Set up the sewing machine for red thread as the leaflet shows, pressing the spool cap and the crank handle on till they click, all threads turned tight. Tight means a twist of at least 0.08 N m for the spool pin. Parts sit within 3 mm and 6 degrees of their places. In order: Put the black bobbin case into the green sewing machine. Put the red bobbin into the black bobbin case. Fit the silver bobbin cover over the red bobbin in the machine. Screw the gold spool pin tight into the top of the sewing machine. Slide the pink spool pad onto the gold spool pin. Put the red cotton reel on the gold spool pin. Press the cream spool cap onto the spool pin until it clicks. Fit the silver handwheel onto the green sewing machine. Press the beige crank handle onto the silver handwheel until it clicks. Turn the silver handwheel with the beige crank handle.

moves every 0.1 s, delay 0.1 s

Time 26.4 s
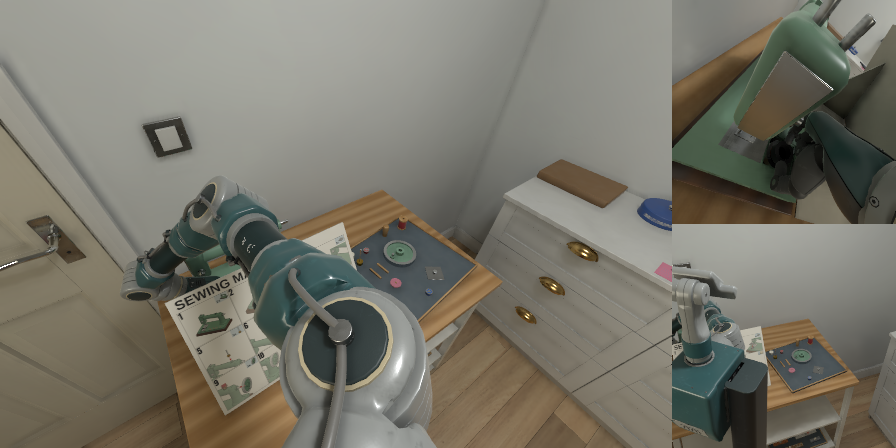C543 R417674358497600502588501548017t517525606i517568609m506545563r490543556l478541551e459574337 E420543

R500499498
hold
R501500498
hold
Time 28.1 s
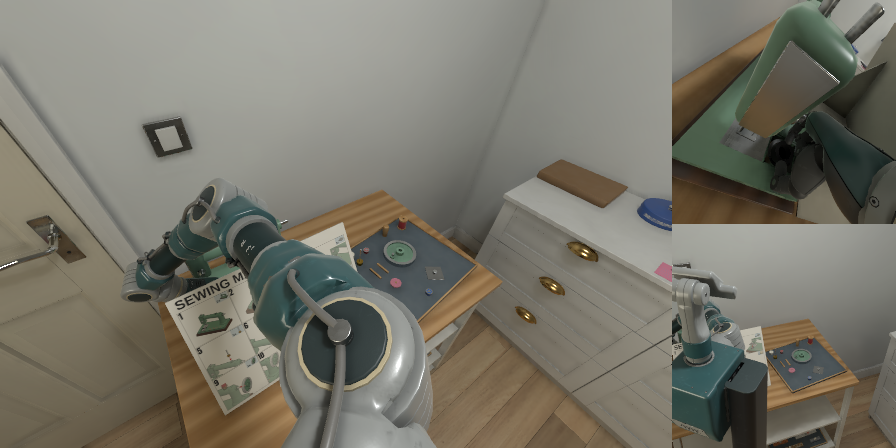C543 R416675358497600502588502548017t517525606i517568609m506545563r490543556l478541551e459575337 E420543

R501501499
hold
R501499499
hold
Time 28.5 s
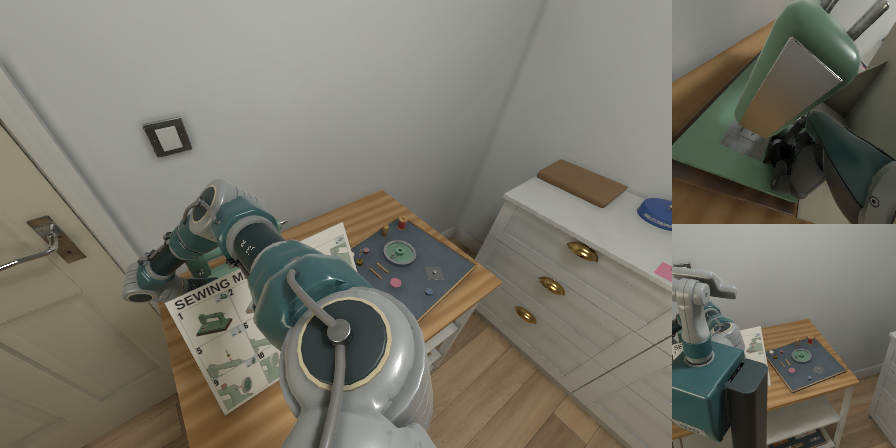C543 R417676358497600502588502548017t516525606i517568609m506545563r490543556l478541551e459575337 E420543

hold
hold
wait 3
R501498499
R502496500t501505498i501493496
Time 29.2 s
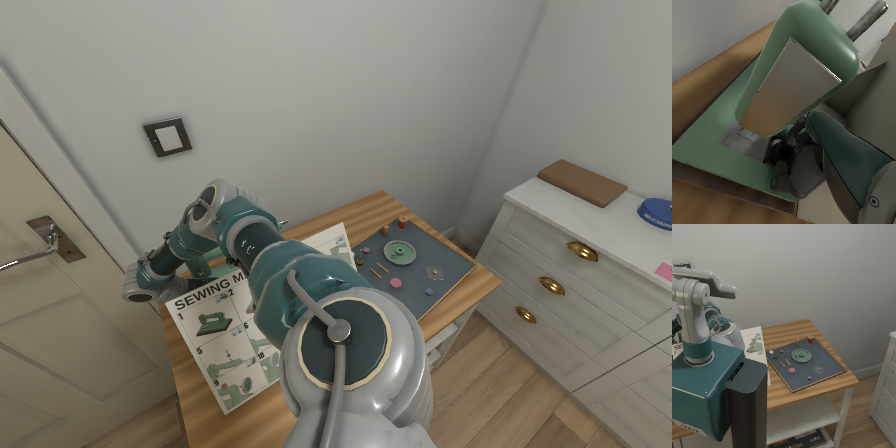C543 R417676358497600502588501548017t516525606i517568609m506545563r490543556l478541551e459575337 E420543

R501495500
R500496500
R499498499
R499500498
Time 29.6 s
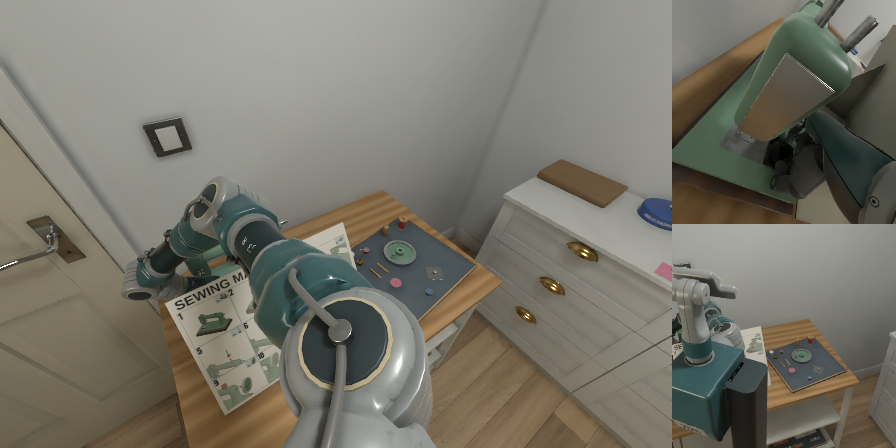C543 R417674358497600502588501548017t517525606i517568608m506545563r490543556l478541551e460574337 E420543

R499500497
R500500497
R502499497
R503500498
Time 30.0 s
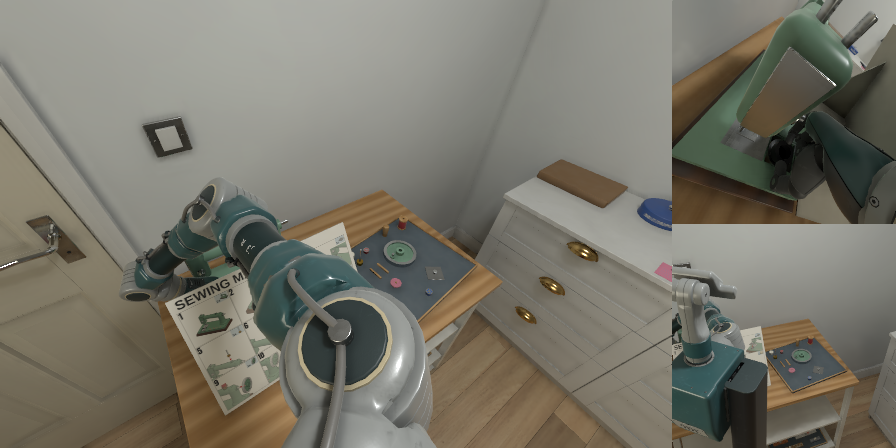C543 R416675358497600502588501548017t517525606i517568608m506545563r490543556l478541551e459575337 E420543

R503499499
R503500500
hold
R501500501
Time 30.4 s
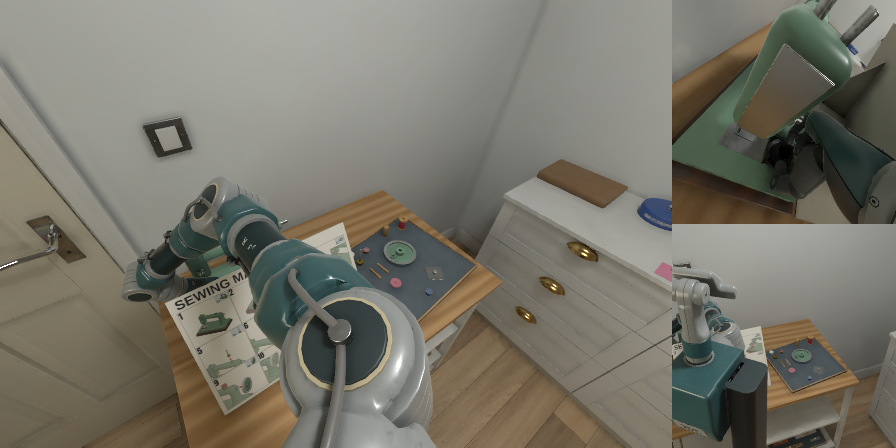C543 R417675358497600502588501548017t517525606i517568608m506545563r490543556l478541551e460575337 E420543

hold
R499499499
R499499498
R500500498
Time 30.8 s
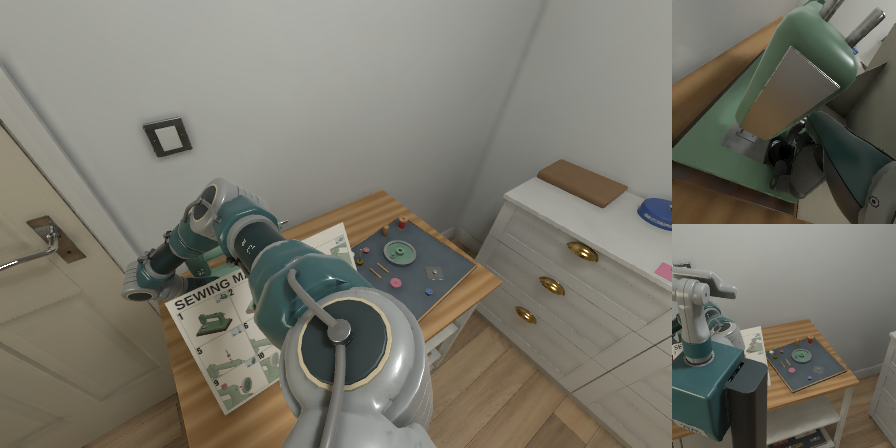C543 R416675358497600502588501548017t517525606i517568608m506545563r490543556l478541551e459575337 E420543

R501500498
R502500498
R502500499
R501501499
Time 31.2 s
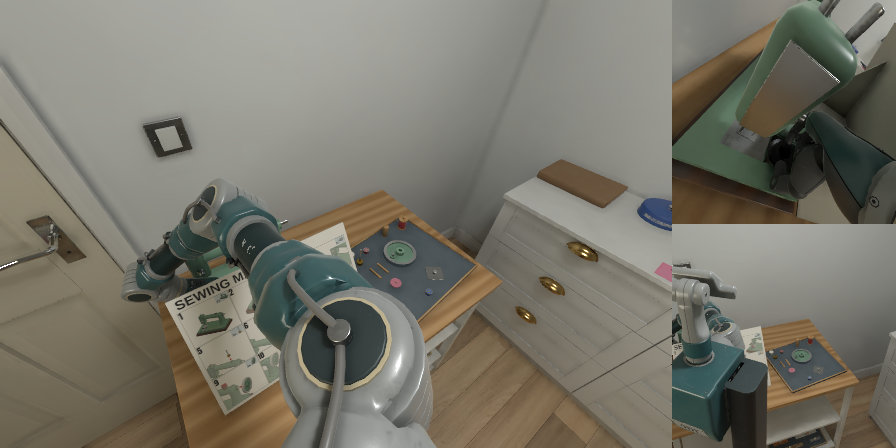C543 R416675358497600502588501548017t517525606i517568608m506545563r490543556l478541551e459575337 E420543

R501501499
R501501499
R501501499
R501501499
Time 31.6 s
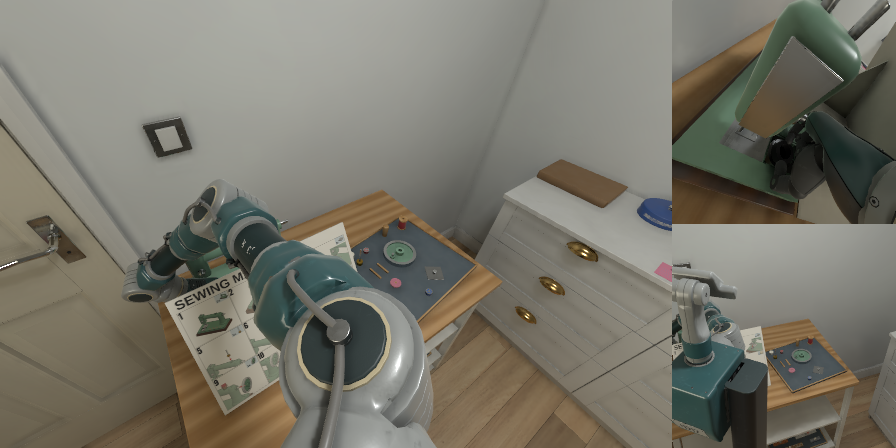C543 R417676358497600502588502548017t517525606i517568607m506545563r490543556l478541551e459576337 E420543

hold
R501499499
hold
R500499499
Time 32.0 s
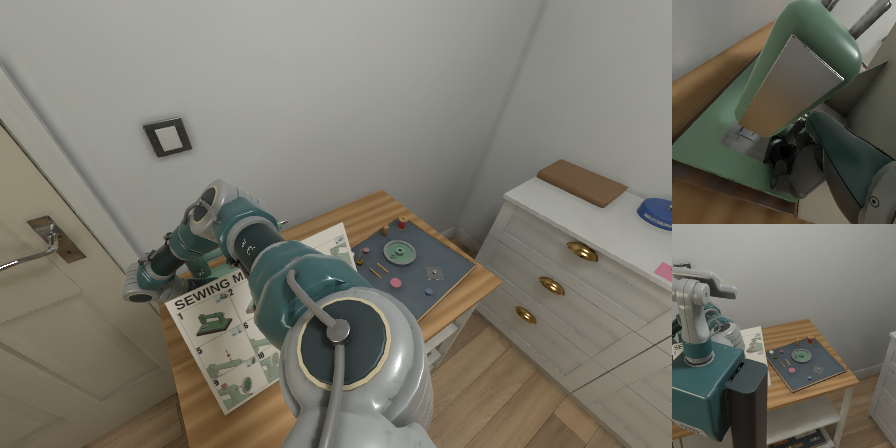C543 R417676358497600502588502548017t517525606i517568607m506545563r490543556l478541551e459576337 E420543

hold
hold
hold
R501497499
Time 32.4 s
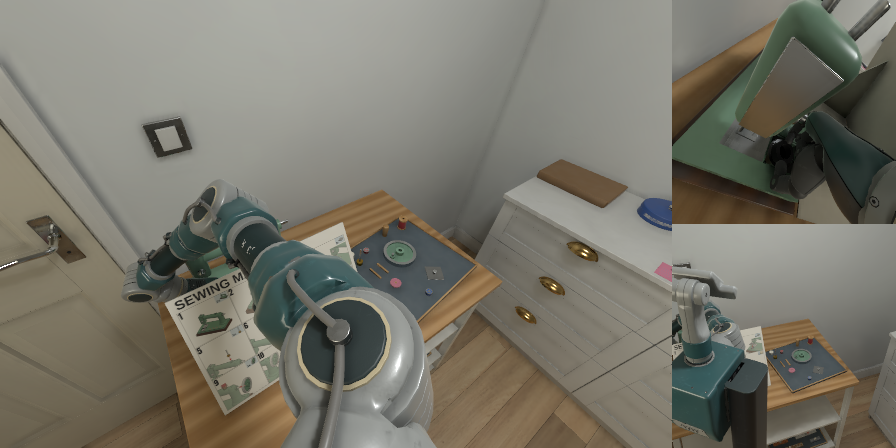C543 R417676358497600502588501548017t517525606i517568607m506545563r490543556l478541551e459576336 E420543

R501494499
R501493499
R501495498
R501497498
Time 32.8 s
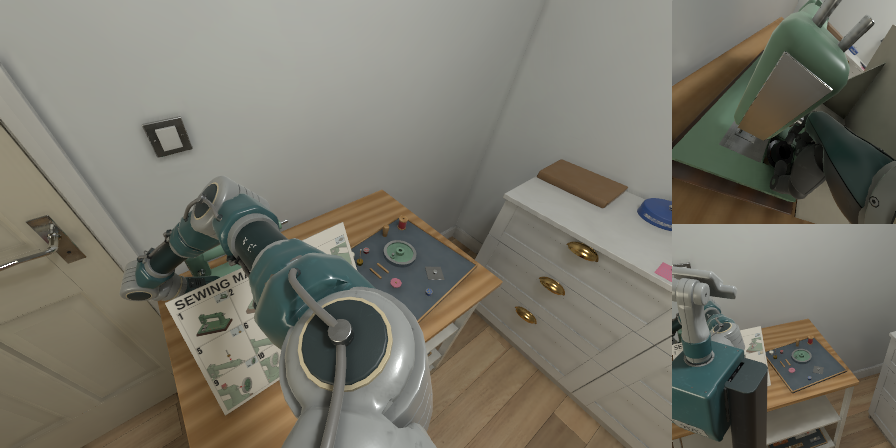C543 R417674358497600502588501548017t517525606i517568607m506545563r490543556l478541551e460575337 E420543

hold
hold
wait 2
R501499499497500500500
R502501500492500500500
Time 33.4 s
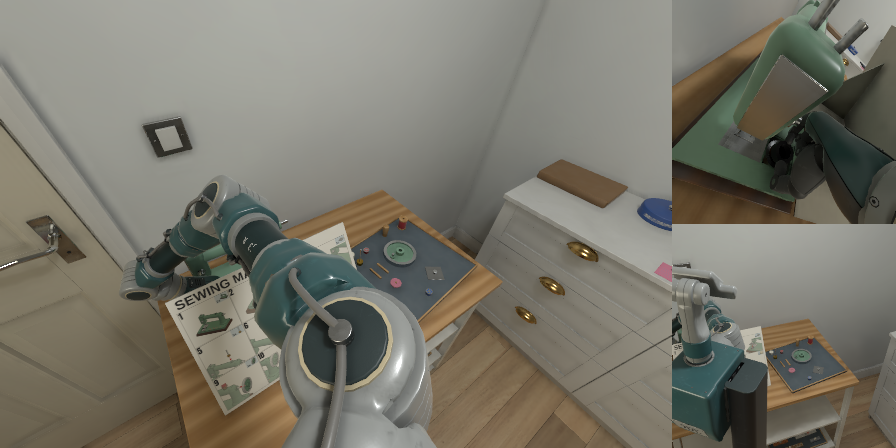C543 R417674358497600502588502548017t517525606i517568607m506545563r490543556l478541551e460574337 E420543

R502502500492500499500
R502502499495500500500
R501501498
R502501499500500500500
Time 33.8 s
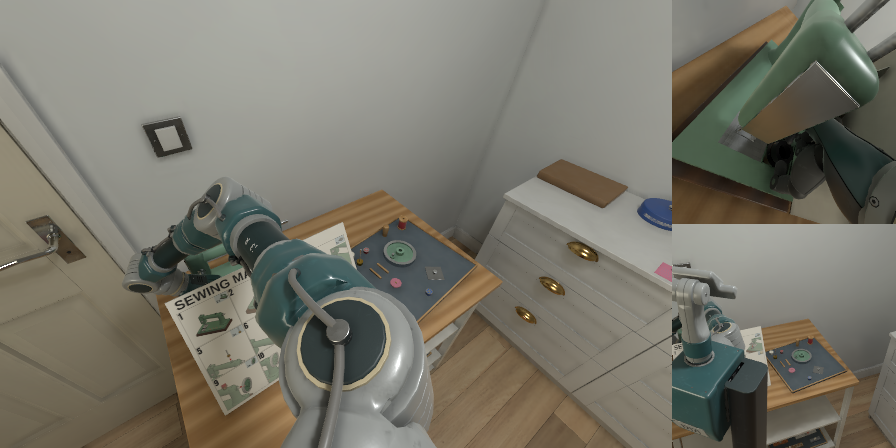C543 R417675358498600493588506547017t517525606i517568607m506545563r490543556l478541551e461575337 E420543

hold
R500500500
hold
R500499498
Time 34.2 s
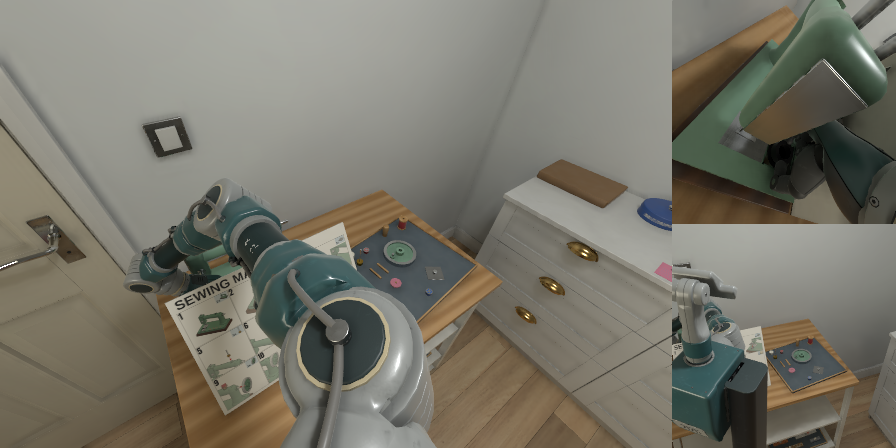C543 R417675358498600493588505547017t517525606i517568607m506545563r490543556l478541551e461576337 E420543

hold
R500500498
R501500498
hold
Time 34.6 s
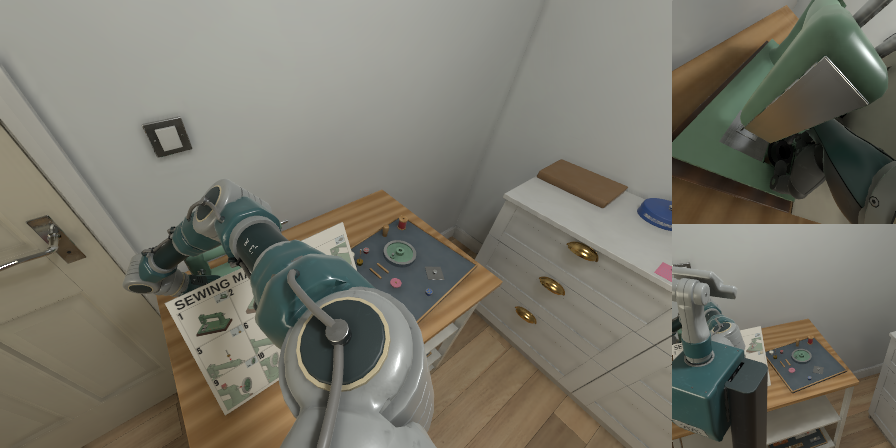C543 R417676358498600493588505547017t517525606i517568607m506545563r490543556l478541551e460576337 E420543

R502499499
R502500499
R502500499
R501500500
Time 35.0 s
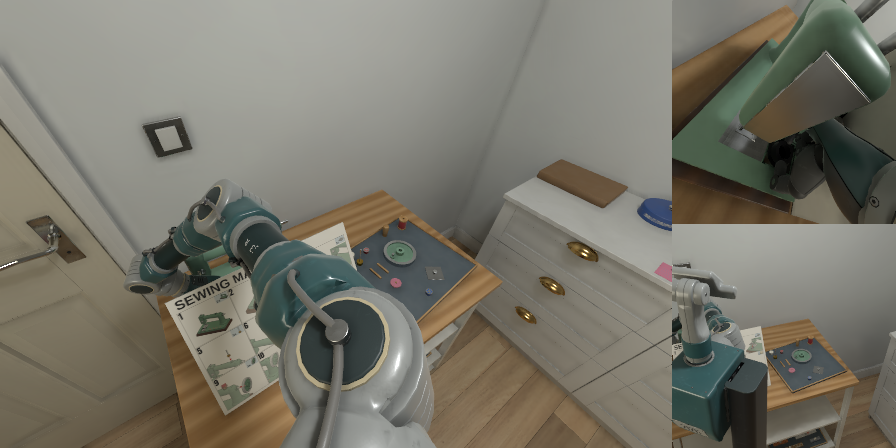C543 R417676358498600493588505547017t517525606i517568607m506545563r490543556l478541551e460576337 E420543

hold
R500499499
hold
R500500498
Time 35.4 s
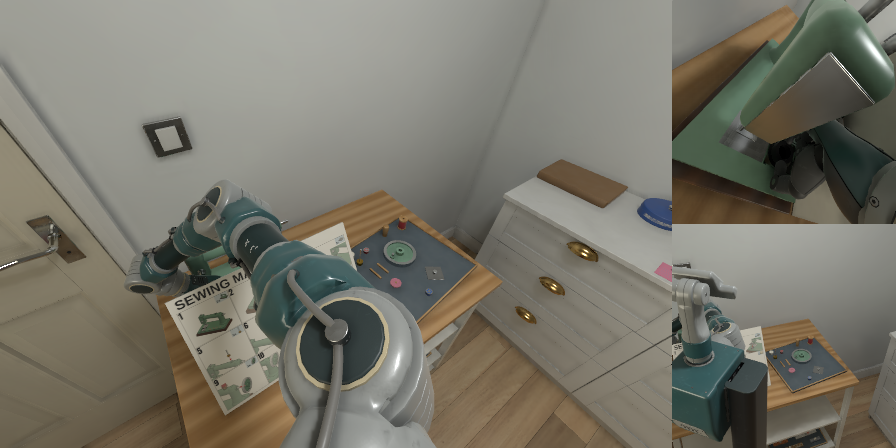C543 R417676358498600493588505547017t517525606i517568607m506545563r490543556l478541551e460576337 E420543

hold
R501500498
R501501499
hold
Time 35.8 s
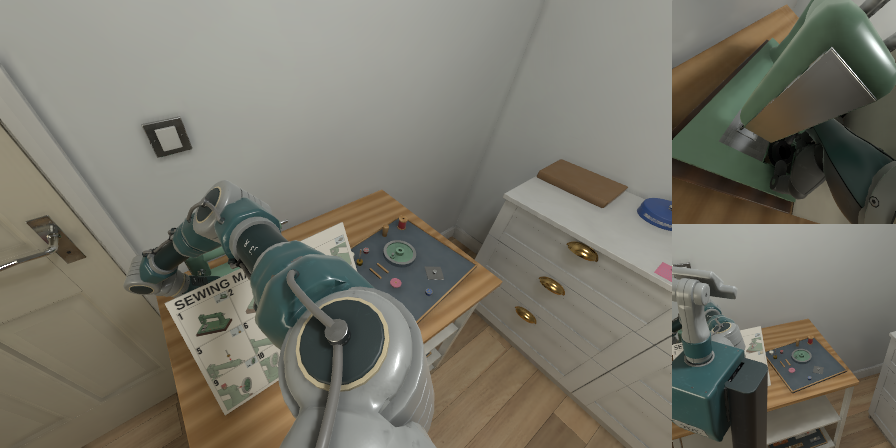C543 R417676358498600493588505547017t517525606i517568607m506545563r490543556l478541551e460577337 E420543

R501499499
Rt499505498i501493499
hold
hold
hold
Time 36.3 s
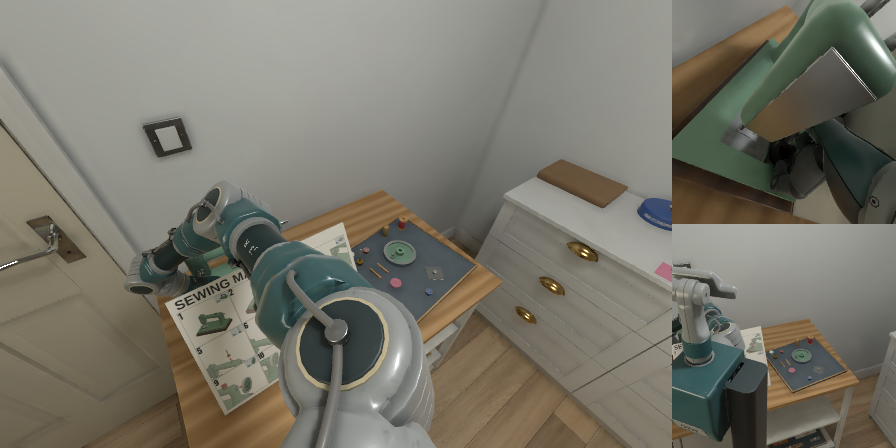C543 R417676358498600493588505547017t517525606i517568608m506545563r490543556l478541551e460577337 E420543

hold
Rt500504498i501494498
Rt500501499i500498499
Rt500499500i500501500
hold
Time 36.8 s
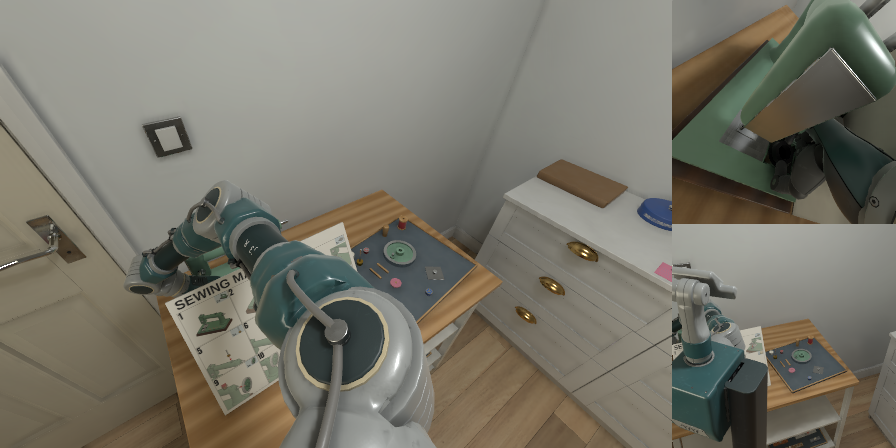C543 R417676358498600493588505547017t517525606i517569608m506545563r490543556l478541551e460577337 E420543

Rt500498500i500502500
Rt500497500i500503500
Rt499495501i499505500
Rt499497500i499505501
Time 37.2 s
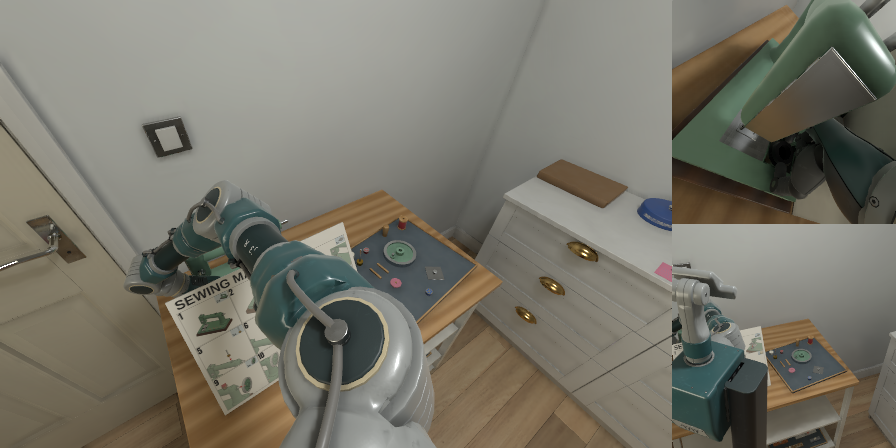C543 R417676358498600493588505547021t516522607i517570607m506545563r490543556l478541551e460577337 E420543

Ri499505501
Ri499505501
Ri499505501
hold
Ri499505502
Ri499506502
hold
R503498500t500498500i499509501m500499502r500499502l500499501
R503491499m500499506r500500504l500499503
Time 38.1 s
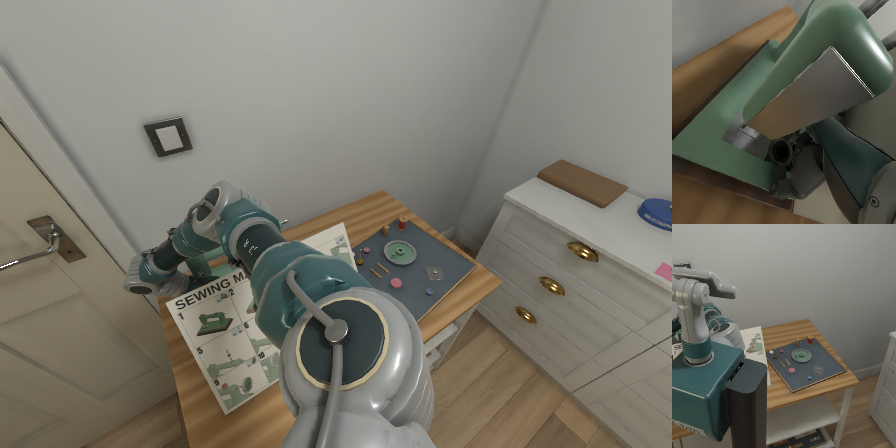C543 R417676358498600493588505548024t516520606i517573607m506545563r490543556l478541551e460577337 E420543

R504480499m500500507r500499503l501498506
R505466496i499502500m500500506r500498506
R508457493i500496499m500500506
R519461498500495500500r500500504l500500502
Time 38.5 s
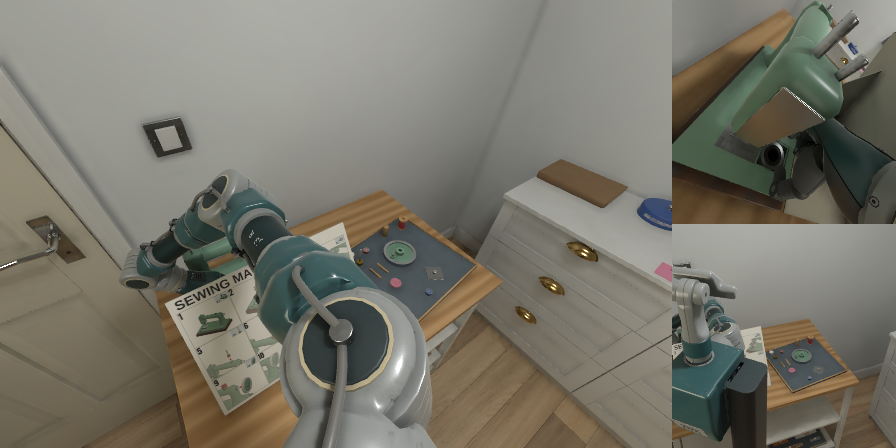C543 R418668357498600493588505548030t516518607i516581608m506544570r490541560l478539556e464572340 E420543

R532472507501490500500t501500500i501496499r500500502l500500502
R542486516501487500500m500500501r500500502e540483519
R545497522501486500500i500499500l501500502e544489516
R545499526501485500500r500500501e545494513
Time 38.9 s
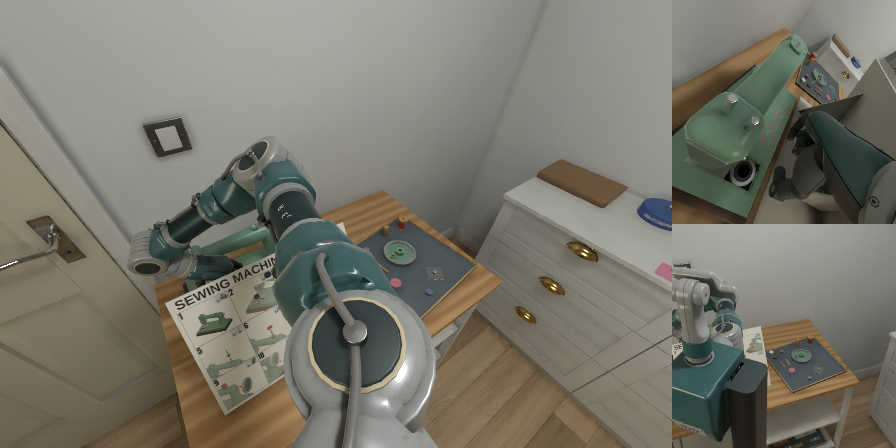C543 R429656360498600494581505558028t516518607i516576607m506544574r490540565l478539558e479562349 E420543

R545496527501486500500r500500501e549495511
R544492527501487500500
R544490528501488500500
R543489529501488500500
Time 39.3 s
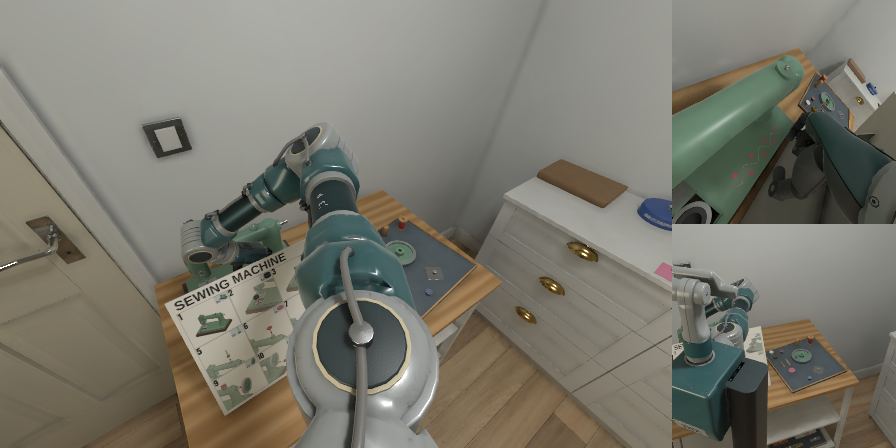C543 R448655372499600495567504574027t517518607i516576607m506544574r490540566l479539560e500559354 E420543

R543489528501489500500
R542488528501489500500
R542488528501489500500
R543489528501488500500
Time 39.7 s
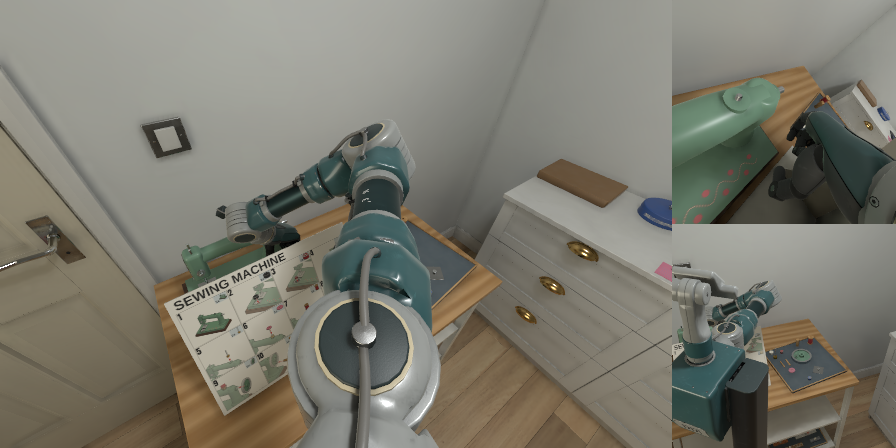C543 R465650385500600496554504584027t517518607i516576607m506544574r490540566l479539560e522558353 E420543

R544490528501488501500e547500484
R544491528501488501500e544502482
R544493527501488501500
R545497526501487500500
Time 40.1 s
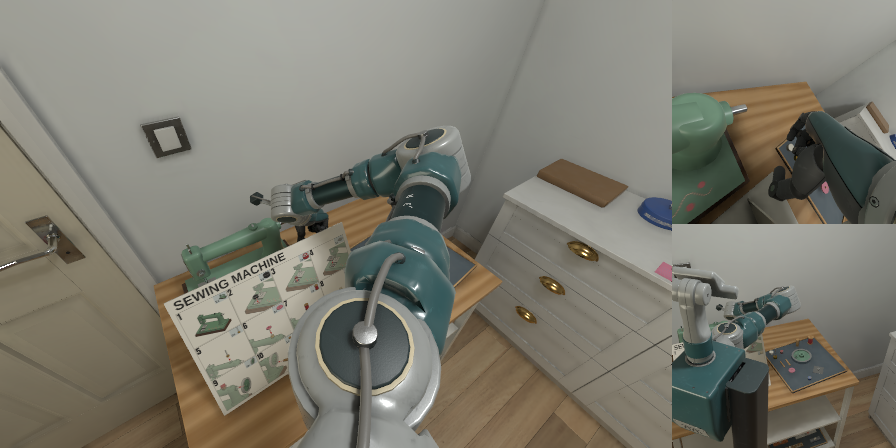C543 R484646398500600497538503592027t517518607i516576607m506544574r490540566l479539560e543558346 E420543

R546500525501487500500
R545506523502486501500
R545512520502485501500
R543522515501485500500e511501493
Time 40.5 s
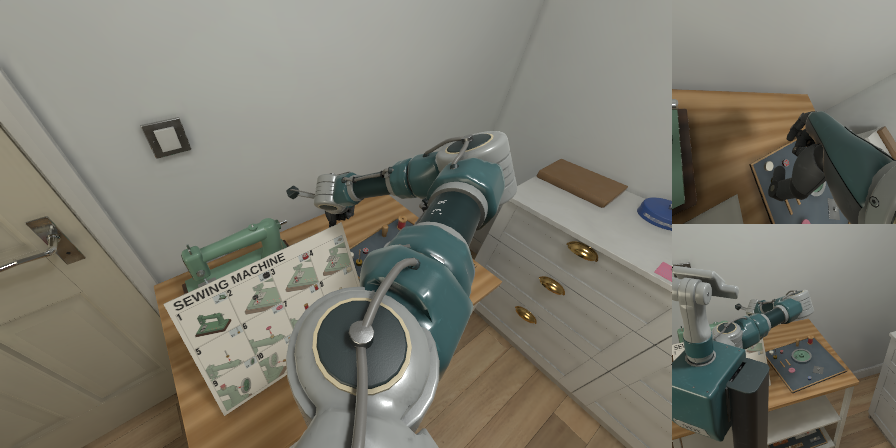C543 R503647409500600498519502598027t517518607i516576607m506544574r490540566l479539560e555556339 E420543

R539530510501485500500
R533538505502486501500
R526541501502488501500
R516539499501492500500
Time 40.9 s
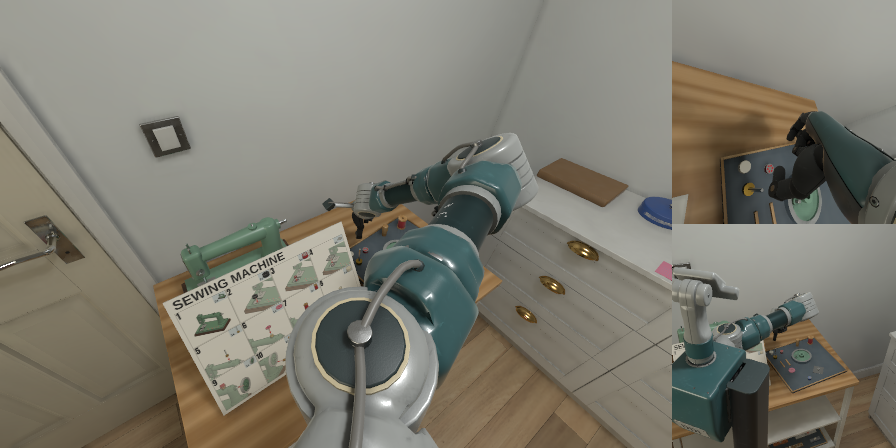C543 R520659414500600500497500600027t517518607i516576607m506544574r490540566l479539560e558557337 E420543

R507533499501496500500e497533498
R501522500e503537492
R500514498500500500500e505533489
R499506497e501518495
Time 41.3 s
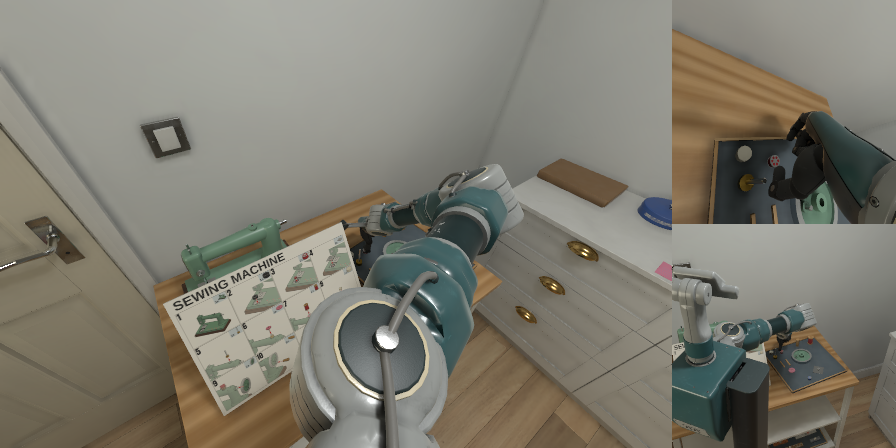C543 R525673415499600501489499599027t517518607i516576607m506544574r490540566l479539560e558570335 E420543

Re498506500
hold
hold
hold
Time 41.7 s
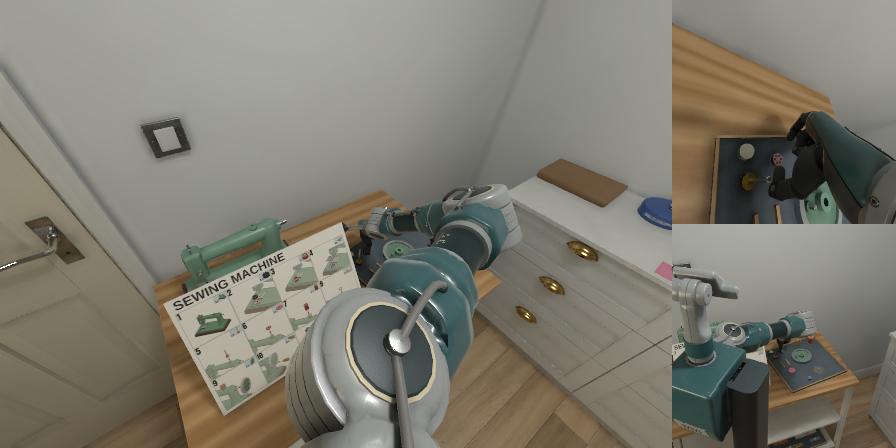C543 R525675414500600500489500599027t517518607i516576607m506544574r490540566l479539560e559575333 E420543

hold
hold
hold
R498499498
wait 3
R502505499t500505500i500495500e497511500
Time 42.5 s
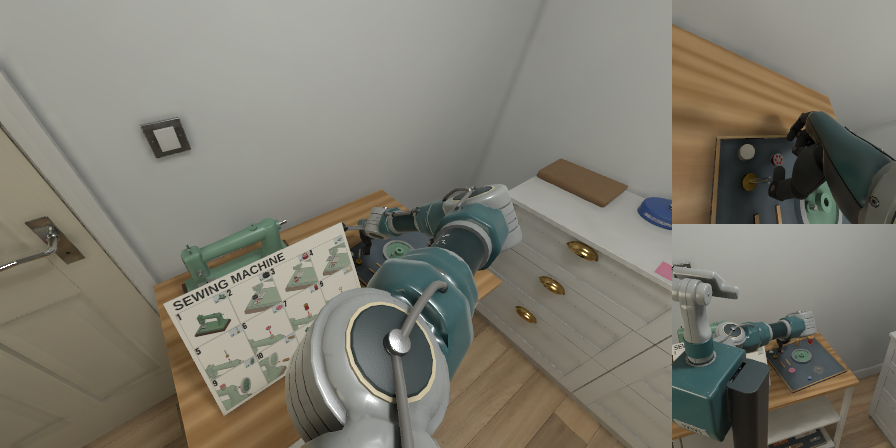C543 R524675414500600500489500599027t517518607i516576607m506544574r490540566l479539560e559575333 E420543

R505512500t500503500i500498500e499522493
R506517499t500502500e498532490
R504519498500499500500t500499500i500499500e496533489
R501515498t500501499i501496499m500500499r500500499l500500499e494525493
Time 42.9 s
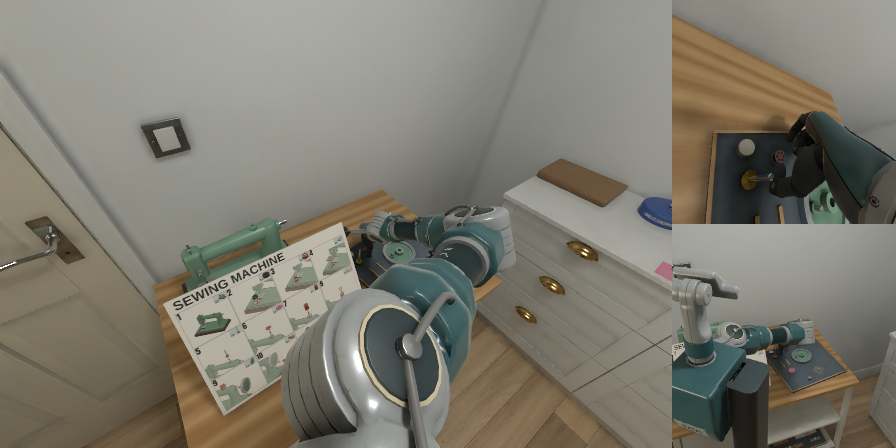C543 R526681415499600500489500599023t516521607i516573607m506544574r490540566l479539560e560582330 E420543

R499509498t500502500i500498500m500500501r500499500l499500500e494515497
Rt500501500i500498500m500499500r500500499l500500499e496507499
Rt501501501i500500501m500500501r500500501l500500501
Rt500501500i500498500r500501500l501500500
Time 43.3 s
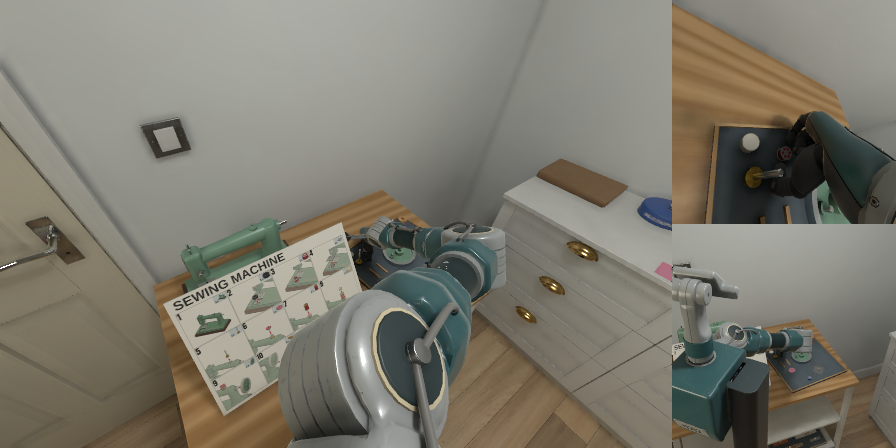C543 R527685415500600500488500599021t516522606i517571607m506543574r490540566l478539559e559590327 E420543

Rt500501500i500501500
Rt500502500i500497500
Rt501505500i501495500
hold
Ri501495500
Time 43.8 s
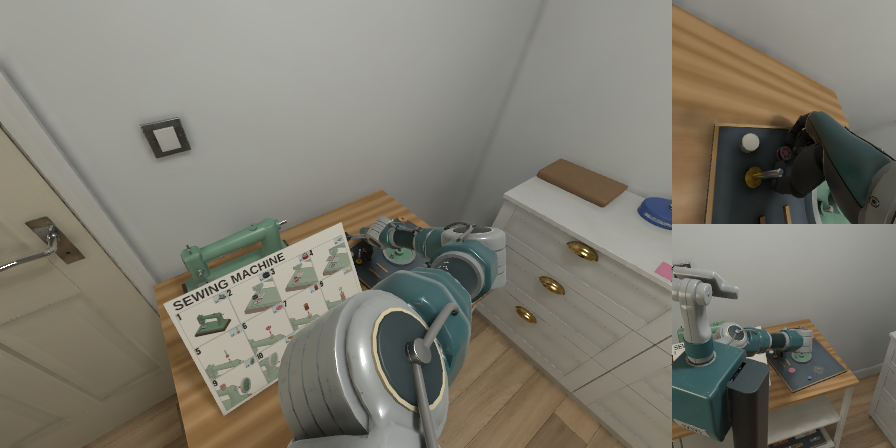C543 R527685415500600500488500599015t517525607i517567608m506544575r490541566l479539559e559590327 E420543

Rt500502500i500495500
Rt500502500i500495500
Rt500503500i500495500
Ri500499500
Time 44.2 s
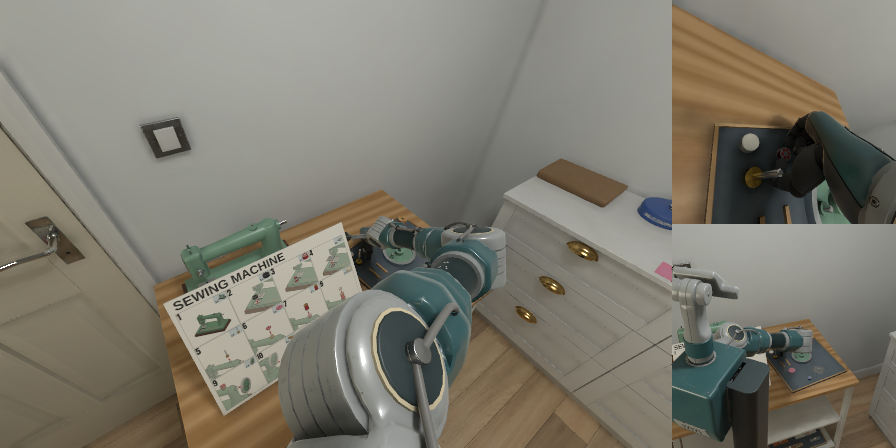C543 R527685415500600500488500599010t517528607i518562608m506544575r490541566l479539559e559590327 E420543

Rt500501499i500498499m500500499
Rt500503498i501496498m500500497r500500498l500500498
Rt500505497i501494497r500500497
Rm500500497l501500497
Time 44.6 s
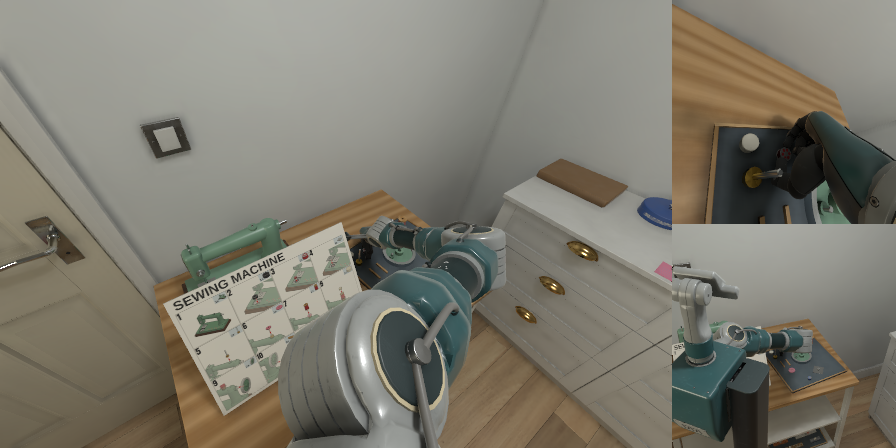C543 R527684415500600500488500599008t518530606i518561608m506544573r490541565l479539559e559590327 E420543

Rt500505498i501493497m500500497r500500497
Rt500502499i501495498m500500497r500500497l501501498
Rm500500497l500500498
R499498498m500500497r500501498l500501498
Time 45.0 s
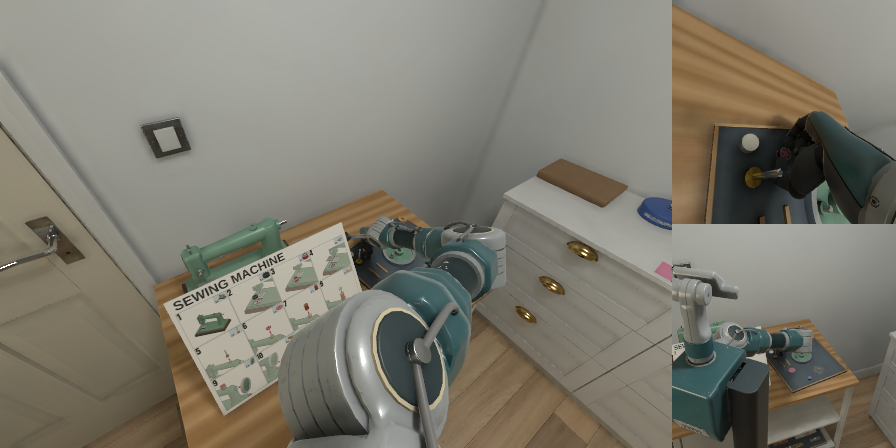C543 R527684415499600500488500599007t518530607i518561608m506544569r490540561l479540555e559590327 E420543

R498489499e502499499
R497478499500501500500l500501499e507497495
R492465499500503500500e509492496
R486456499500506499500e508485500
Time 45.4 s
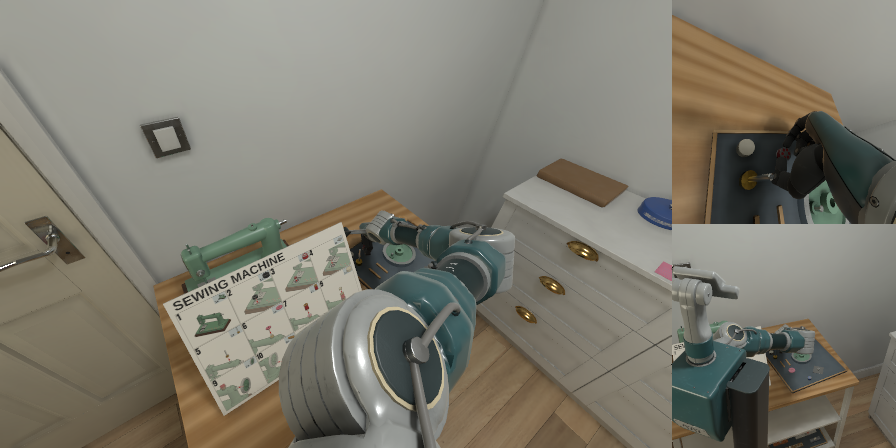C543 R526678415499600500490500599007t518530607i518561608m506544566r490541560l479541554e561589326 E420543

R478451500500509499500e504481506
R473452499500511500500i501494497r499501499
R468454496500513500500t500503498m500501499r499501498l500500499
R464458492500514500500t500504498i501493497m500501498l500501498
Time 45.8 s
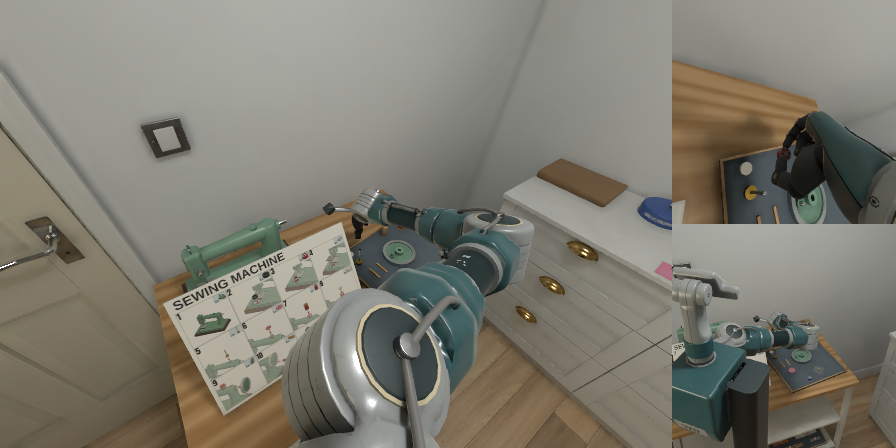C543 R517658415500600501504499600007t518530607i518561608m506544566r490542559l479541554e564582326 E420543

R459465485500514499500m500501497r500501498
R456472479499514499500t500505497i502492496r500501498
R454479475500514500500l500500499
R453486472500513500500m500500499e474501520
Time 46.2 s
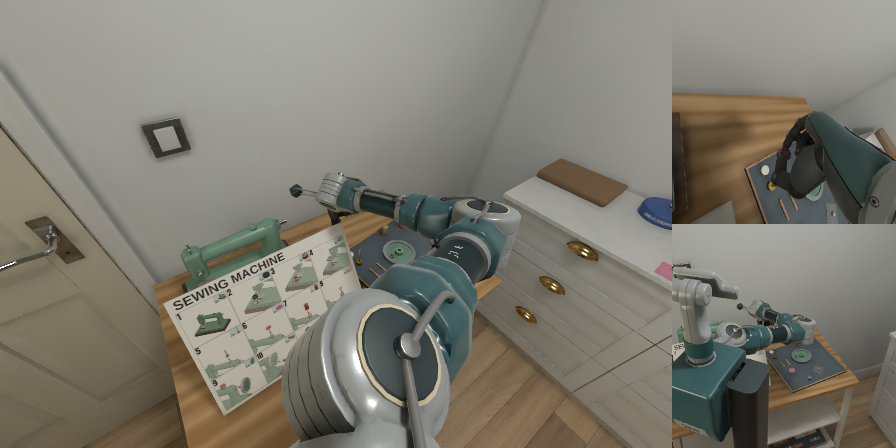C543 R500644408500600501524499597008t518530607i518561608m506545563r490543557l478542552e560580331 E420543

R453493469499513499500i501492496e470502521
R453497467499513499500
R454501466500512500500e461486527
R455504466500512500500e455468531
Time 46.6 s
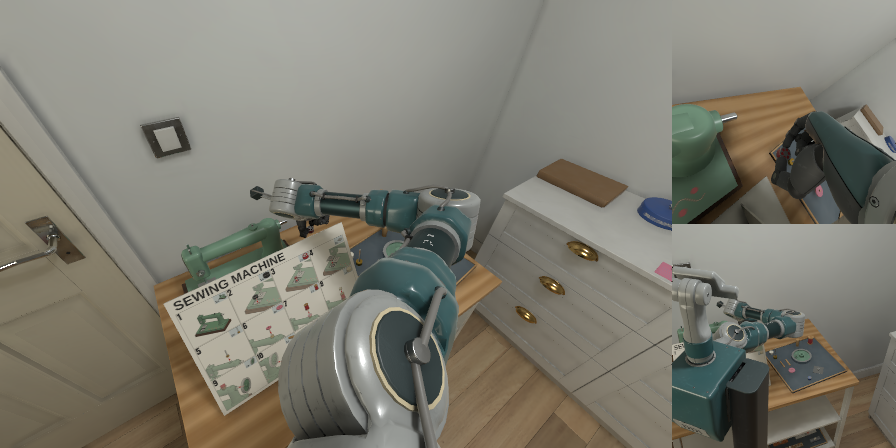C543 R483641397500600501540499591008t518531607i519561608m506545563r490543556l478542551e549580339 E420543

R456506466499512500500e442455533
R457507466499512499500e432451529
R457509466499512499500e426457520
R456510467500512500500
